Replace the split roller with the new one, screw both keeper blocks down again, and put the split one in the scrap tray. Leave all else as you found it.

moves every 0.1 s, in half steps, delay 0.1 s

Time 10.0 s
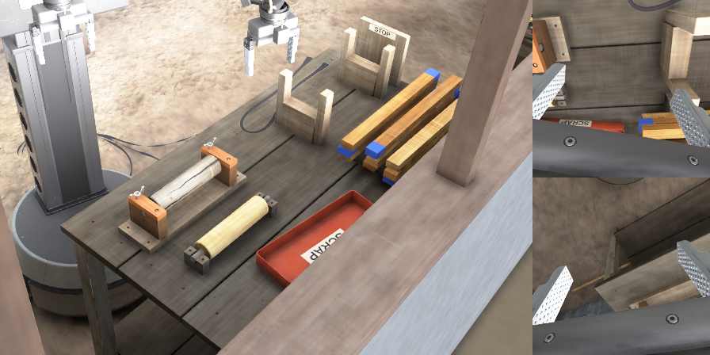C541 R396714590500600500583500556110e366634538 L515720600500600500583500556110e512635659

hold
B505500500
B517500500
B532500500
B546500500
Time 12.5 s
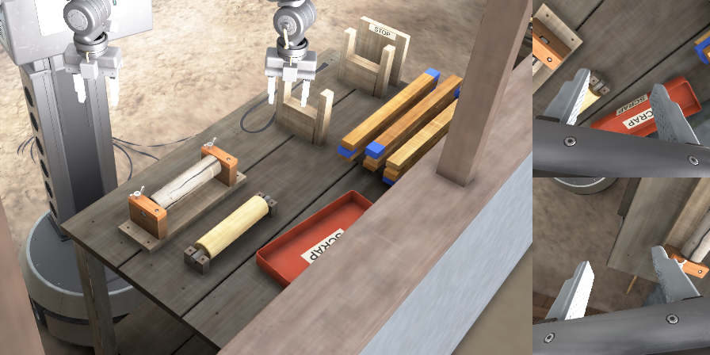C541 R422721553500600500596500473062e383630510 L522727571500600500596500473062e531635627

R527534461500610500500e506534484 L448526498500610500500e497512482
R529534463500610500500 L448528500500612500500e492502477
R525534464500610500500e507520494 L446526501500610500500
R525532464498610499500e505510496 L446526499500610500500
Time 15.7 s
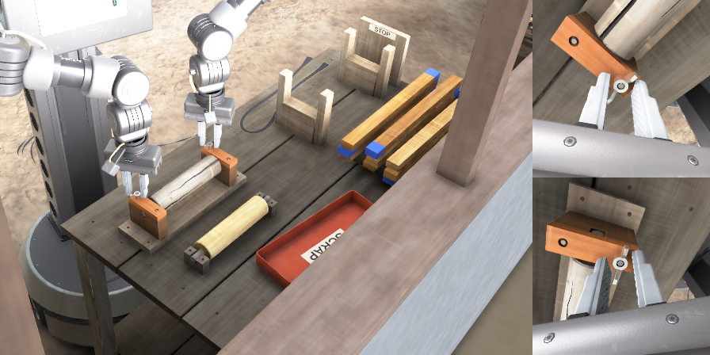C541 R443758523500600500401500515024e392663504 L481758569500600500401500515024e520650597

R500500500500476500500 L499500502500476500500
R500500500500432500500 L500500500500432500500
R500498500500398500500e507474509 L500500500500398500500e505508503
R500498500500386500500 L500500500500386500500
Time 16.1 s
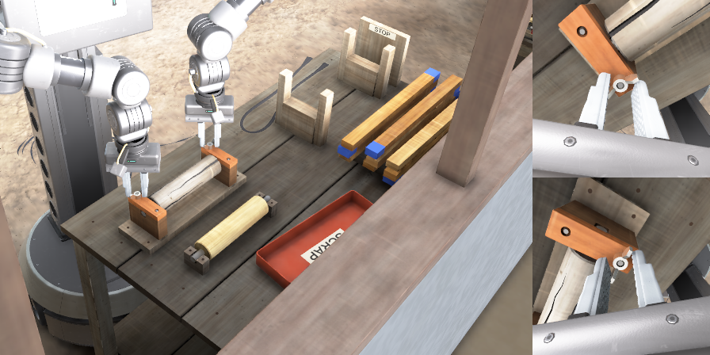C541 R443758523500600500403500476024e392660505 L481758569500600500403500476024e520652597

R499498502500384500500 L500500500500384500500
R499498502500386500500e509472510 L500500500498386501500e503508503
R498498501500408500500 L500500500500408500500
R498498501500452500500 L498500501500452500500
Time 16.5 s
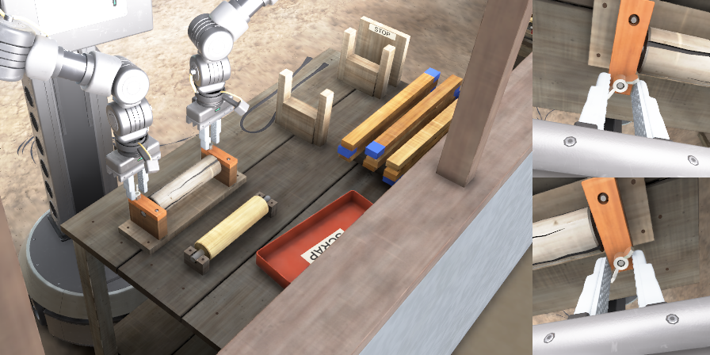C541 R443758523500600500447500415024e394655507 L481758569500600500447500415024e521653598

hold
R498500501500498500500
L498500501500500500500
hold
R498500501500500500536 L498500501500500500536
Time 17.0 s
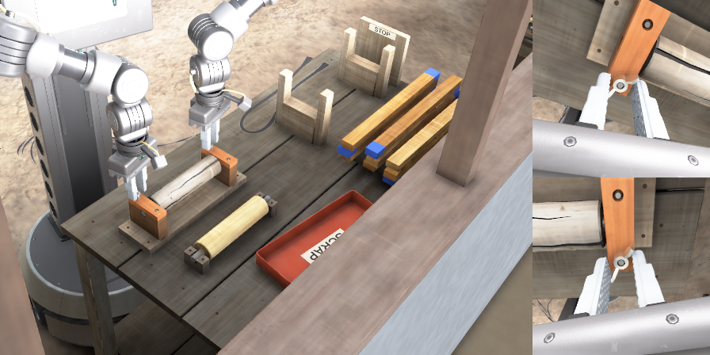C541 R443758523500600500453500412024e394655507 L481758569500600500452500412024e521653598

hold
hold
hold
hold
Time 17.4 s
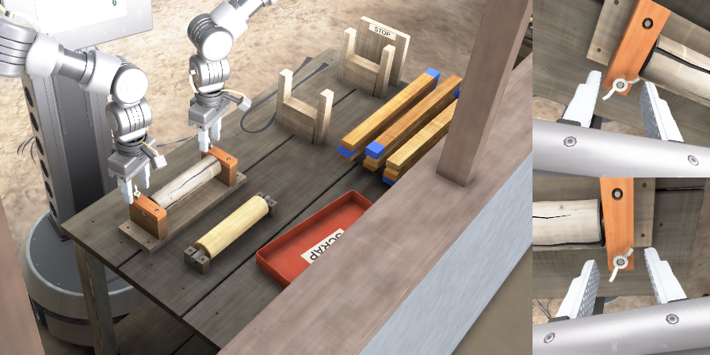C541 R443758523500600500453500412060e394655507 L480758569500600500452500412057e521653598

hold
R499500498 L501500502
R494502487 L506502515
R488502479500502500500 L513502525
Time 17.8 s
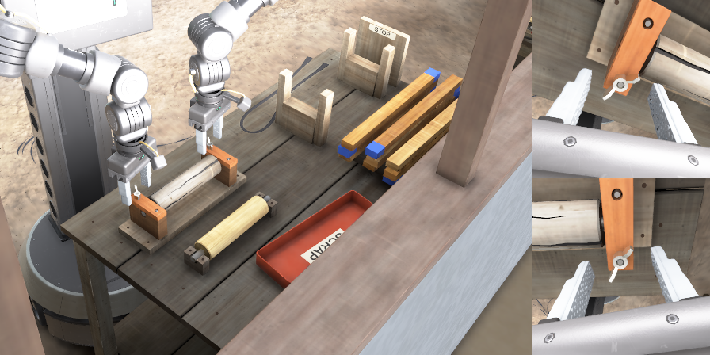C541 R443758522500600500453500412060e393655506 L481758570500600500452500412060e522654599

R467502486500504500500 L532502518500504500500
R451500497500508500500 L549500503500508500500
R449500489500508500500 L550500509500508500500
R463500473500508500500 L537498527500508500500
